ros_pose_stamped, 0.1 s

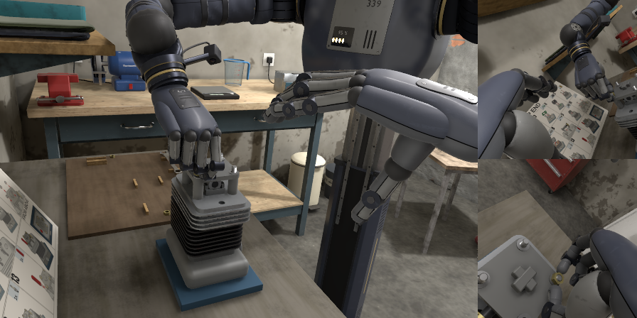R 546 -27 1055, 0 -1 -100, 16 99 -1, 7, tips 18 32 105, 18 64 108, 6 44 68, -9 40 60, -22 40 54. L 594 196 1166, 3 -64 -76, -4 76 -65, 96, tips 15 12 123, 21 -106 124, 4 -107 125, -13 -107 121, -28 -103 103. Base. Camera 895 335 1286, -72 -58 -36, -65 76 7
right_pose: {position: {x: 0.5462, y: -0.0274, z: 1.0554}, orientation: {x: -0.080, y: -0.997, z: 0.003, w: 0.001}}
right_gripper: {position: 0.0066}
right_thumb: {thumb_x: 0.0182, thumb_y: 0.0320, thumb_z: 0.1055}
right_index: {index_x: 0.0179, index_y: 0.0635, index_z: 0.1078}
right_middle: {middle_x: 0.0064, middle_y: 0.0435, middle_z: 0.0680}
right_ring: {ring_x: -0.0094, ring_y: 0.0399, ring_z: 0.0597}
right_little: {little_x: -0.0216, little_y: 0.0404, little_z: 0.0537}
left_pose: {position: {x: 0.5939, y: 0.1957, z: 1.1660}, orientation: {x: -0.022, y: 0.939, z: -0.344, w: 0.009}}
left_gripper: {position: 0.0960}
left_thumb: {thumb_x: 0.0153, thumb_y: 0.0124, thumb_z: 0.1229}
left_index: {index_x: 0.0213, index_y: -0.1058, index_z: 0.1242}
left_middle: {middle_x: 0.0044, middle_y: -0.1066, middle_z: 0.1250}
left_ring: {ring_x: -0.0126, ring_y: -0.1069, ring_z: 0.1215}
left_little: {little_x: -0.0279, little_y: -0.1030, little_z: 0.1030}
base: {forward: 0.0000, left: 0.0000, turn_left: 0.000}

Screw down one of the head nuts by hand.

right_pose: {position: {x: 0.5463, y: -0.0256, z: 1.0555}, orientation: {x: 0.115, y: -0.993, z: 0.002, w: 0.000}}
right_gripper: {position: 0.0069}
right_thumb: {thumb_x: 0.0177, thumb_y: 0.0314, thumb_z: 0.1057}
right_index: {index_x: 0.0183, index_y: 0.0624, index_z: 0.1075}
right_middle: {middle_x: 0.0064, middle_y: 0.0438, middle_z: 0.0700}
right_ring: {ring_x: -0.0094, ring_y: 0.0399, ring_z: 0.0606}
right_little: {little_x: -0.0215, little_y: 0.0404, little_z: 0.0547}
left_pose: {position: {x: 0.5939, y: 0.1962, z: 1.1658}, orientation: {x: -0.022, y: 0.939, z: -0.344, w: 0.009}}
left_thumb: {thumb_x: 0.0158, thumb_y: 0.0116, thumb_z: 0.1235}
left_index: {index_x: 0.0213, index_y: -0.1060, index_z: 0.1243}
left_middle: {middle_x: 0.0039, middle_y: -0.1060, middle_z: 0.1254}
left_little: {little_x: -0.0281, little_y: -0.1047, little_z: 0.1025}
base: {forward: 0.0000, left: 0.0000, turn_left: 0.001}
